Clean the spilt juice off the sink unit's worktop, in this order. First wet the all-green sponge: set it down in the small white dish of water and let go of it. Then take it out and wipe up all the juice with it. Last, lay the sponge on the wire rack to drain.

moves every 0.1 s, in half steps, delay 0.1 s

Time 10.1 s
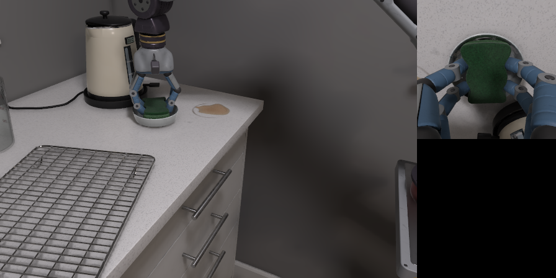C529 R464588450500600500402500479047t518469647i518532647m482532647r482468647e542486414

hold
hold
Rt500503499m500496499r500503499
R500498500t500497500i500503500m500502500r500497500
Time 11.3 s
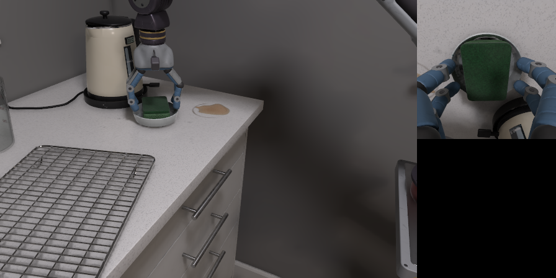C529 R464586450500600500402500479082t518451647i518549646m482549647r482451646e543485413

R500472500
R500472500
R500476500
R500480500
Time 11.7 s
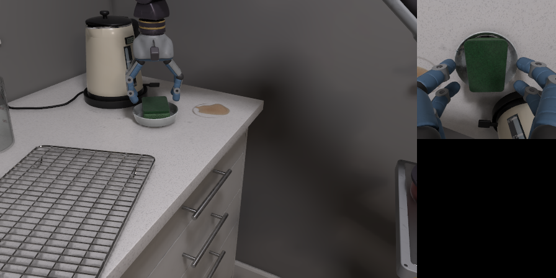C529 R464580450500600500402500479082t518451647i518549646m482549647r482451646e545483413

R500488500
hold
hold
hold
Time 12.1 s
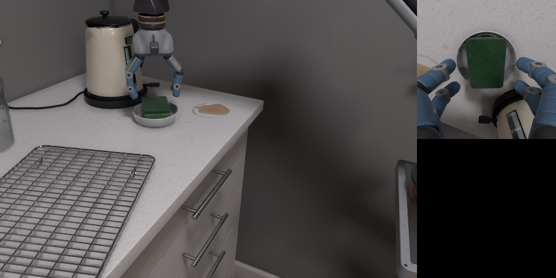C529 R464578450500600500402500479082t518451647i518549646m482549647r482451646e545483413

hold
R500516500t500502500i500499500m500499500r500501500
R500530500t500505500i500495500m500496500r500505500
R500534500t500504499
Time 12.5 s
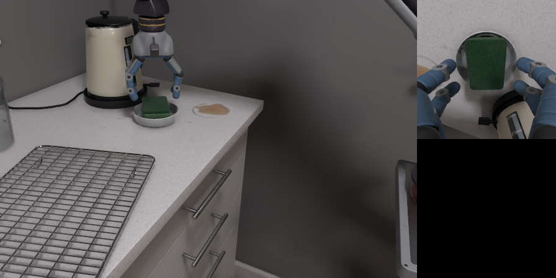C529 R464581450500600500402500479079t518453647i518548646m482548647r482452646e544484413

R500530500t500506499i500491500m500491500r500509500
R500528500t500499500i500498500m500498500r500501500
R500524500t500500501i500498500m500497500r500502500
R500514500i500502500m500502500r500498500
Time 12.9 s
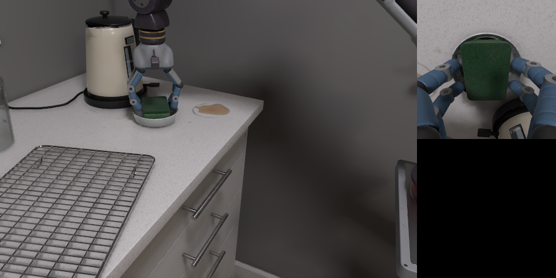C529 R464587450500600500402500479071t518455647i518542646m482542647r482458646e543486414

Rt500501500
hold
hold
Rt500503500i500496500m500496500r500504500
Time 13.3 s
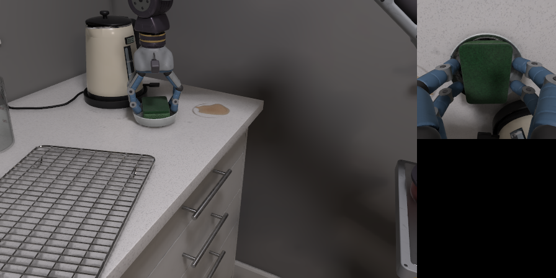C529 R464588450500600500402500479071t518456647i518543646m482544647r482457646e542486414

Rt500506500i500492500m500493500r500508500
Rt500509500i500489500m500490500r500511500
Rt500510500i500495500m500495500r500505500
Rt500505500i500495500m500495500r500505500
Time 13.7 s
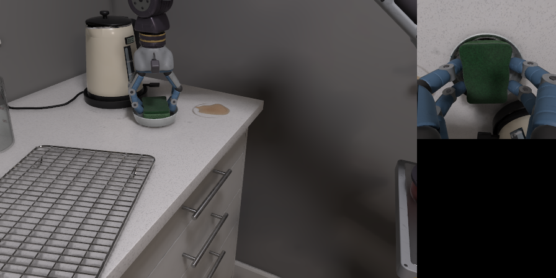C529 R464588450500600500402500479057t518464647i518537647m482537647r482463647e542486414

Rt500505500i500495500m500495500r500505500
hold
Ri500495500m500495500r500505500
Rt500504499i500495499m500495499r500505499
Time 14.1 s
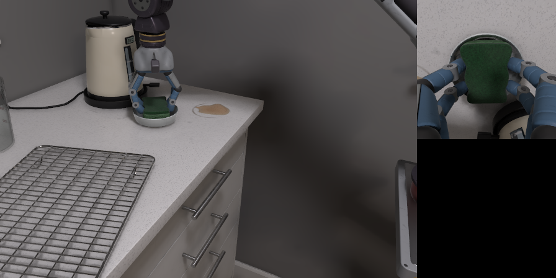C529 R464588450500600500402500479053t518466647i518535647m482535647r482465647e542486414

Rt500508498i500490498m500490498r500510498
Rt500512497i500485497m500484497r500515497
Ri500485497r500514497
R500488500t500509499r500512498
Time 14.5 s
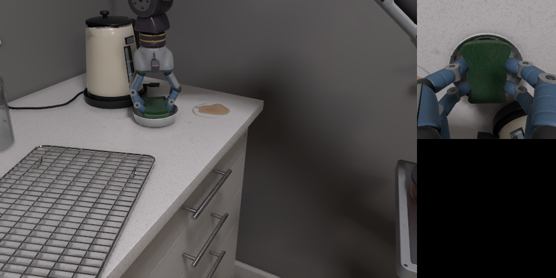C529 R464588450500600500402500479040t518472646i518528646m482528646r482472646e542486414

R500470500t500506499i500492499m500492499r500508499
R504454501i500495499m500495499r500505499
R513448507500498500500t500503500i500496500m500496500r500504500
R531458517500494500500i500497500m500497500r500502500
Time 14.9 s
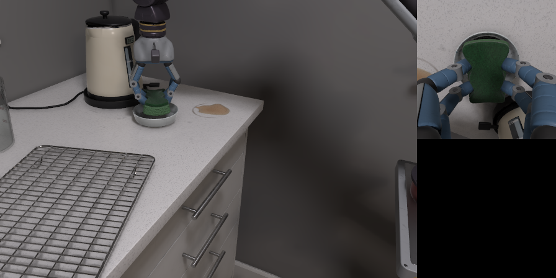C529 R466580450500600500402500479039t518473646i518528646m482528646r482472646e545482413

R552476530500490500500t500502500i500498500m500498500r500502500
R570492541500486500500r500502500
R581498549501486499500i500497499m500497499
R581502549501486499500t500502499m500497499
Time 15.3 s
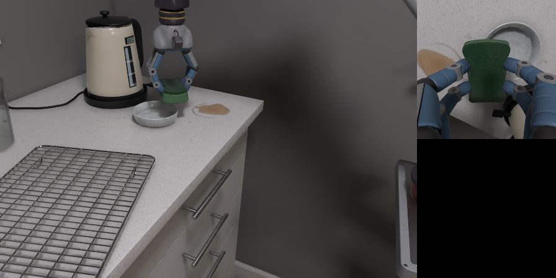C529 R480576459500600500405500470042t518472647i518530647m482530647r482470647e555475415

R573508543499486499500i500497499m500497499r500503499
R555524530499488499500
R532546519t500503500
R514556509i500496500
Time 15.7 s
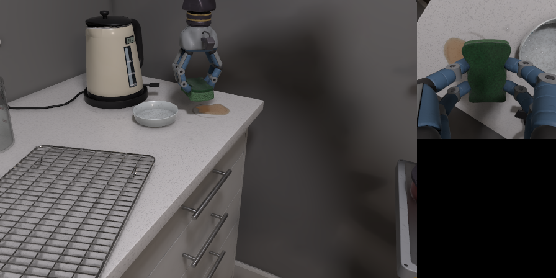C529 R492582465500600500407500462045t518470647i518532647m482532647r482469647e560473419

R503550503r500503500
R500538500
R500530500m500496499
R500518500
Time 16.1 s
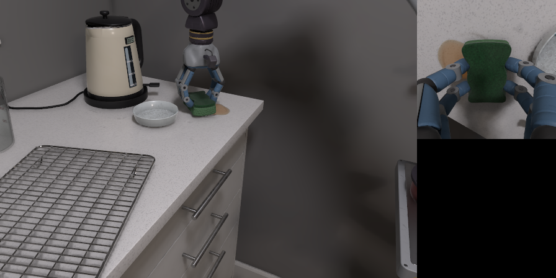C529 R492591466500600500407500462046t518470647i518532647m482532647r482468647e557476421

hold
Rm500496500
hold
hold
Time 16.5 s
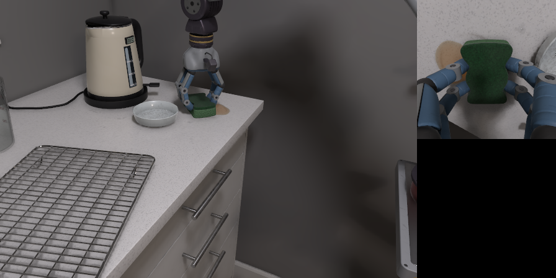C529 R492591466500600500407500462046t518470647i518532647m482533647r482468647e557476421

R517504506
R534504515
R544502519
R546502519
